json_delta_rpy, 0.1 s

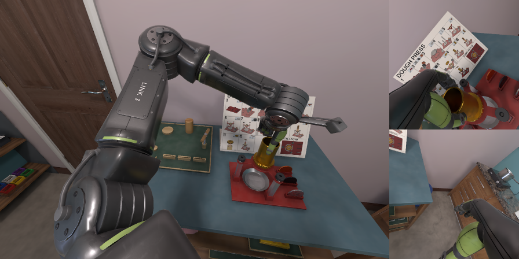R 423 -296 251, 0 0 -100, 100 0 0, 96, tips 15 -12 123, 21 106 124, 4 106 125, -13 107 122, -28 104 102. L 502 185 224, -1 1 -100, -93 -37 0, 48, tips 16 -15 125, 24 -78 126, 6 -79 125, -10 -41 59, -21 -41 54. Base. Head 51 38. Camera 77 65 574, 50 61 -62, 77 -63 0

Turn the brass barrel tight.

{"right": {"position": {"x": 0.2, "y": 0.3, "z": 0.0}}, "left": {"position": {"x": -0.2, "y": 0.5, "z": 0.3}, "rotation": {"roll": 0.0, "pitch": -0.2, "yaw": -10.5}, "grip": 0.35}}
